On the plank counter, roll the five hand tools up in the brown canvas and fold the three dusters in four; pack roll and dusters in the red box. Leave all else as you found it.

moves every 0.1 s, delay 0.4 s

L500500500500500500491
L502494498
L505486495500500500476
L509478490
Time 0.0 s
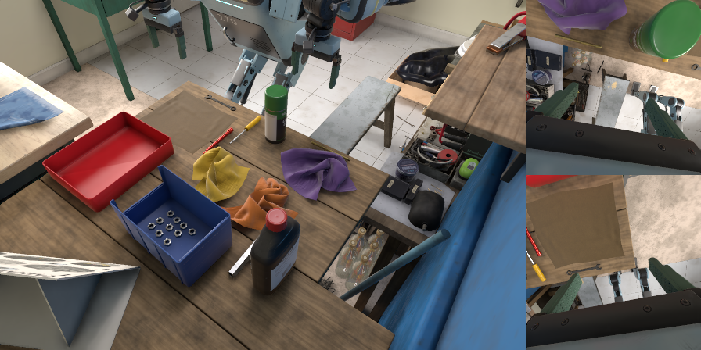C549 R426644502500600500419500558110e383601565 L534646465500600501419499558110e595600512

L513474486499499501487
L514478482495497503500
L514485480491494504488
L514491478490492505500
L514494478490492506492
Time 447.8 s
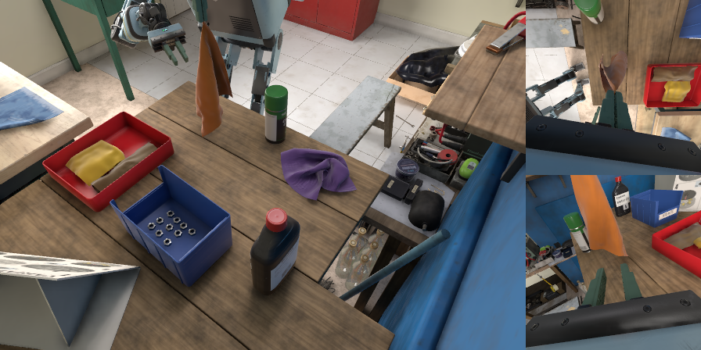C549 R434652502550535421415501447025e360672592 L461603467500600500422500437002e531570490

R501500499500501500500 L499499499500497501500
R501500499500503500503 L498497497501494501500
R502500498499504500500 L498495495502491502500
R503499498499505499500 L497495495502489502500
R503499497499506499500 L496494495501488503500
R503499497499506500500 L496494495501489503500
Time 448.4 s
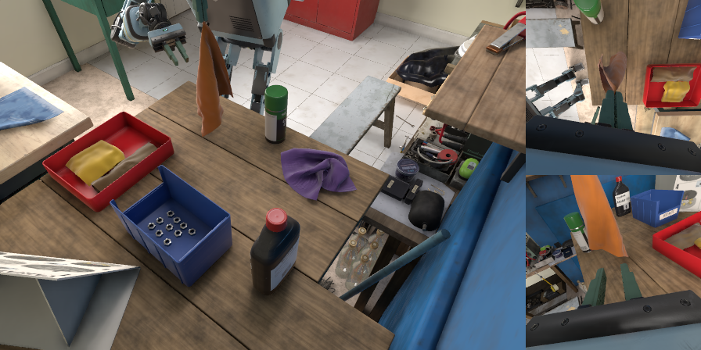C549 R434652501550535420415500447025e360672592 L460603467499600500423499436002e531570490

R503499498499505500500 L497494495502489503500
R503499498499505500500 L497495494502488502500
R502499497499506500500 L496494494501488502500
R502499497499506499500 L496494494501489502500
R503499498499505499500 L497494494502489503500
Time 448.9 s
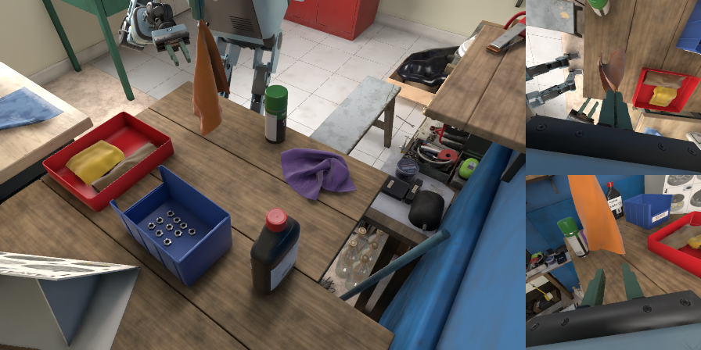C549 R436652500542533416411500455028e367677591 L459600464495600502437498422002e530570490

R503499498499505500500 L497495494502488503500
R502499497499506500500 L496496494501488503500
R502500497499506500500 L496496494501488502500
R503499497499506500500 L496496494501489502500e497495502
R503499497499506500500 L495496494501489503500
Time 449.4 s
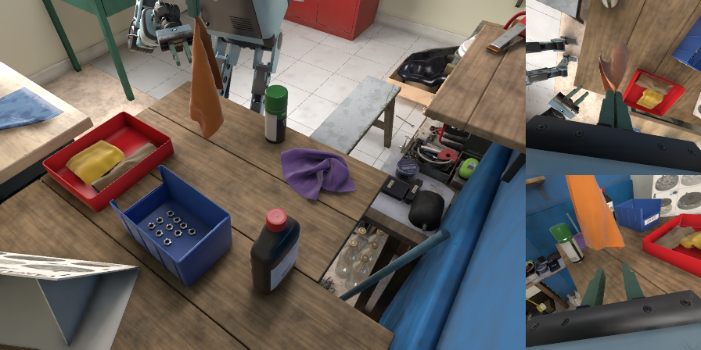C549 R437651499534531411407500464028e375680591 L457597461490599504455499411002e528569490

R503499496499506500500 L496497494500488503500
R504499495499506500503 L497498494500488503500
R504498494499507500500 L497497493500488504500
R504498495499507500500 L496497493499489504500
R504498495499507500500 L496498494499489503500
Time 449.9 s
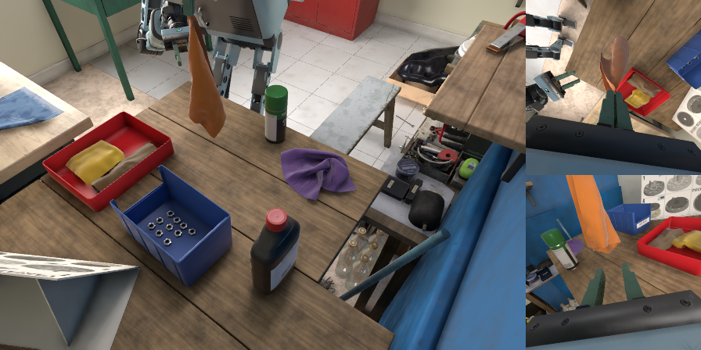C549 R438651497524529407403500475028e383683591 L455595458484599503475499403002e527568491

R504498495499506500500 L496499494499488503500
R504498495499506500500 L496498494499488503500
R504498494499507500500 L496498494500489503500
R504498494499507499500 L495498493500489503500
R504498495499507499500 L496499493499488503500
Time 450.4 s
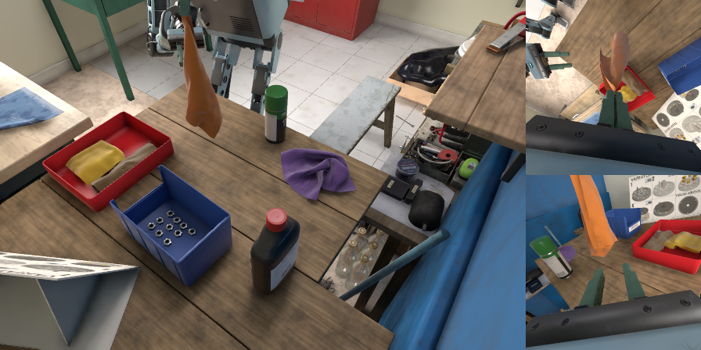C549 R441650494512528405401499487031e394685589 L453593455478598498497498400002e528567491

R503498495499507500500 L496499493499488503500
R503498495499507500500e513498494 L496499494499489504500e501493504
R504498495499506500500 L495499494499489503500e501479512
R503498496499506500500 L495498495500490503500e498467520
R503498496499506500500 L496498495500489503500e494462525
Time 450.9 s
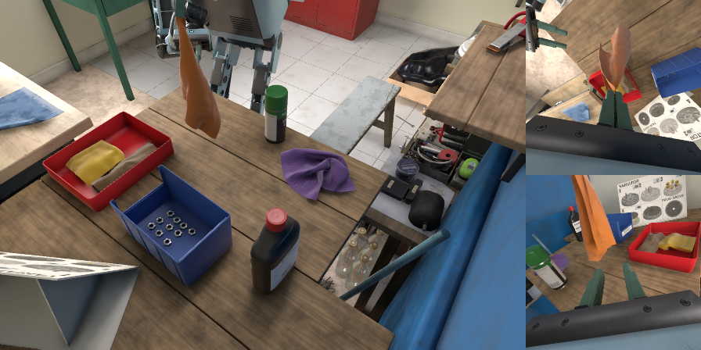C549 R443649491501526403400500499031e403685588 L450593451474596492519497402002e528567491

R504499495499507500500 L497498494499488503500e491465525
R504498495499507500500 L497499493499488503500e487470524
R504498495499506500500 L497499492499489503500e485475522
R503498496499506500500 L497499493499491503500e487484516
R503497496499505500500e506496491 L498498496500495502500e491492509
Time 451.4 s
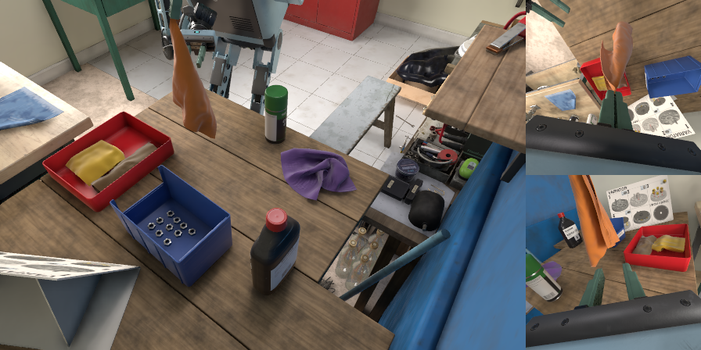C549 R444648489489524404401500511031e410684585 L448592448471595486538498408002e527555499

R503499497500504500500e499496489 L499500497500497501500e495497503
R502499497500503500500e497495490 L499499497500498500500e496498501
Re498498495
hold
L500501500
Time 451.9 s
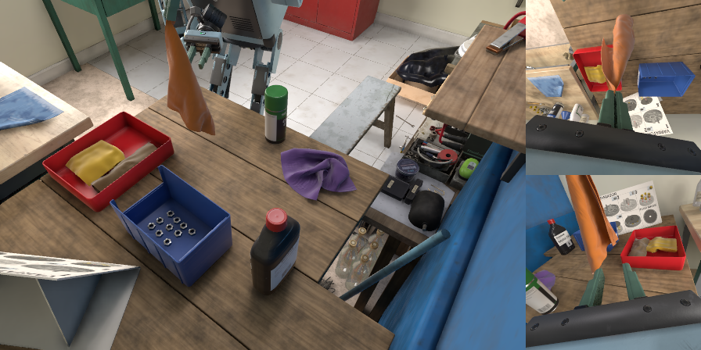C549 R446647487478522405403500522031e417682582 L447591445469593480554499416002e520544508

hold
hold
hold
hold
hold
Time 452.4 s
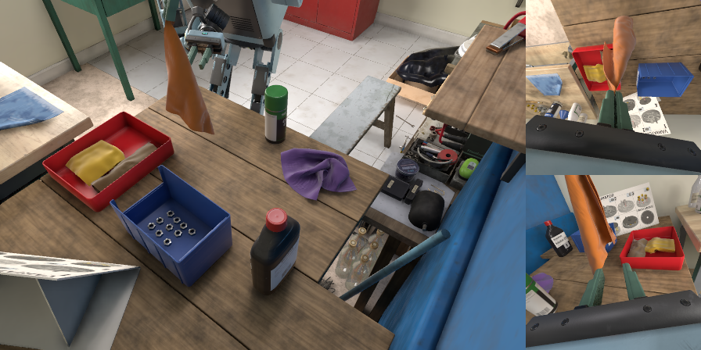C549 R447647486476522406403500525031e416681580 L446591444469593479555499417002e519544508

hold
hold
hold
hold
hold
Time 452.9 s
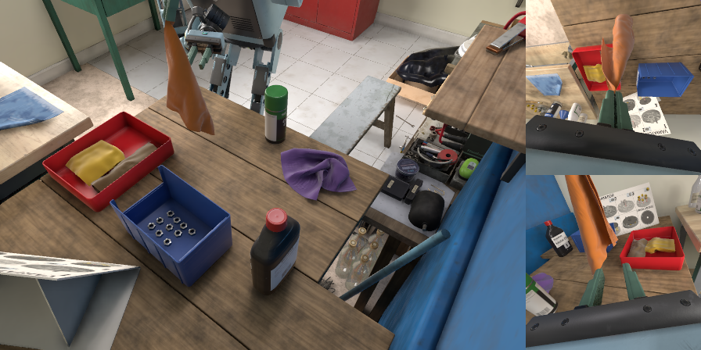C549 R447647486476522406403500525031e416681580 L446591444469593479555499417002e519544508

hold
hold
hold
R500500496498502500500
R499501492497503501500
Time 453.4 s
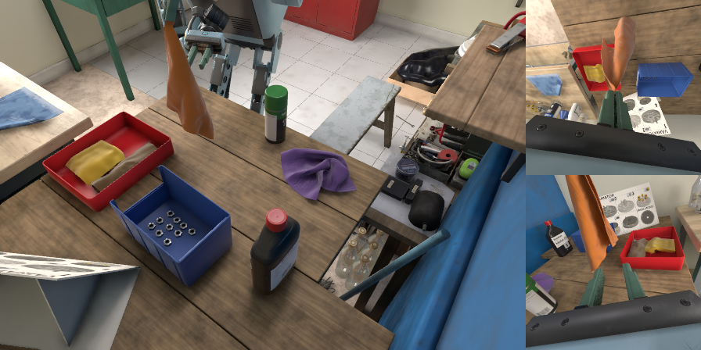C549 R447647486476522406403500525031e416681580 L446591444469593479555499417002e519544508

R499502488496504502500
R498503486495505502500e495495487
R498502485495506502500e495494485
R498502484495506502500e500494488
R499502484495505501500e503494490
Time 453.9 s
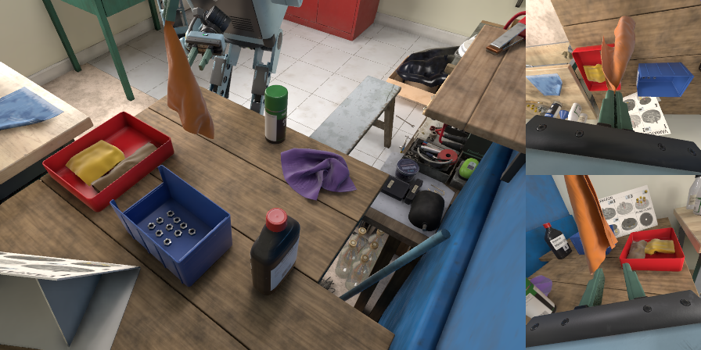C549 R447647484473520406404500527031e416681579 L446591444469593479555499417002e519544508

R499503485495505501500e498493487
R499502487495505502500e498493487
R499502489496504502500e501494491
R500502491497503501500e500495492
R499501494e497495491
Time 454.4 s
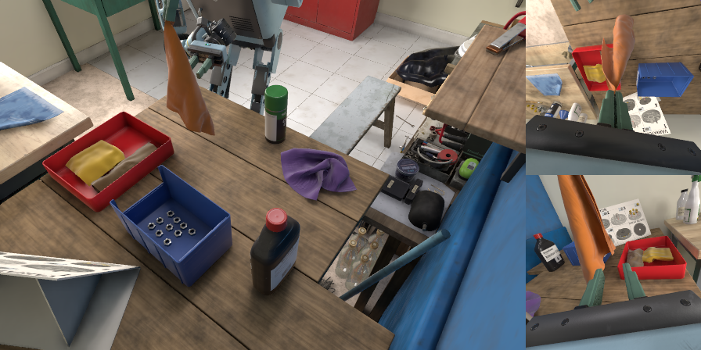C549 R446648476463510408407500537031e416678573 L446591444469593479555499417002e519544508

R499500497499501500500
R500500499
hold
hold
hold
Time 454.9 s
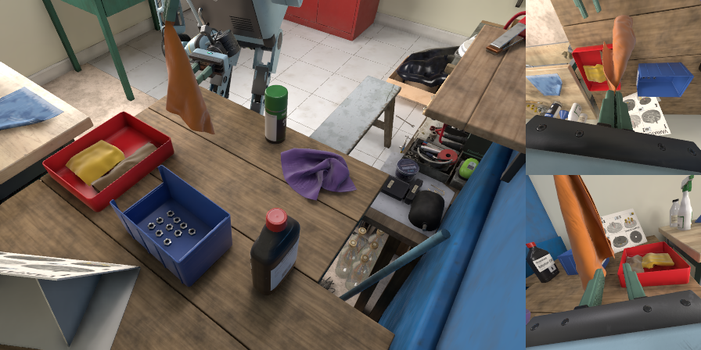C549 R445649470457503410410500543031e415675567 L446591444469593479555499417002e519544508

hold
hold
hold
hold
hold
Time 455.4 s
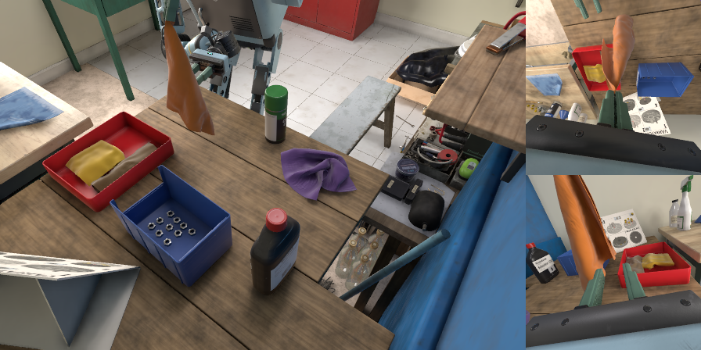C549 R445649470456502410410500544031e415675567 L446591444469593479555499417002e519544508

hold
hold
hold
hold
hold
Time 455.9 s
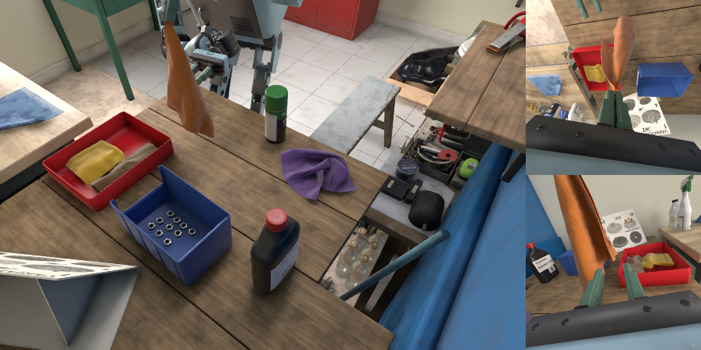C549 R445649470456503410410500544031e415675567 L446591444469593479555499417002e519544508

hold
hold
R498500497500500500497
R497500493
R496500490500501501500
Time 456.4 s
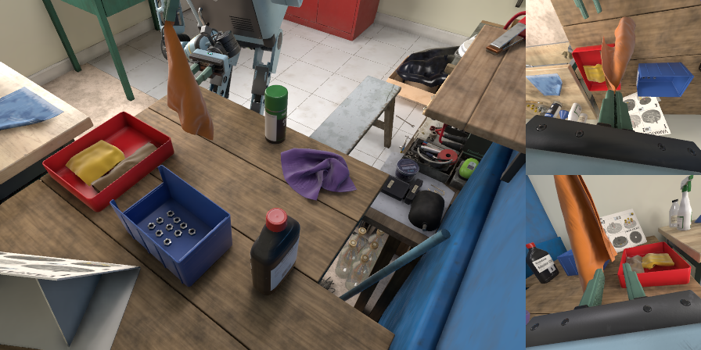C549 R445649470456503410410500544031e415675567 L446591444469593479555499417002e519544508

R495500489499501501500
R495499488499501500500
R495500488499501500500
R495499488
R494500488500501501497
R494500488
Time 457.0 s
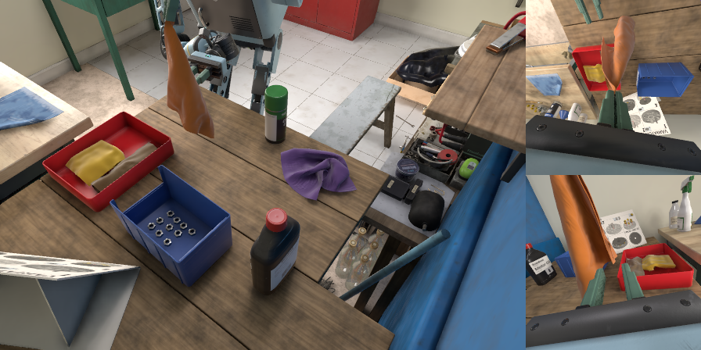C549 R443649466455502410410500545028e415673565 L446591444469593479555499417002e519544508

R494500488
R494500488
R494500488
R494500488e496494492
R494500489e496494492
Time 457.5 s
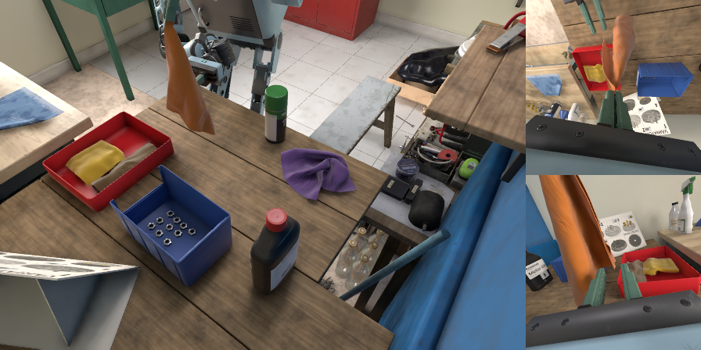C549 R440649460454500411411500546025e415671561 L446591444469593479555499417002e519544508

R495500490500500500500
R495500491
R497500493
R498500495
R499500497
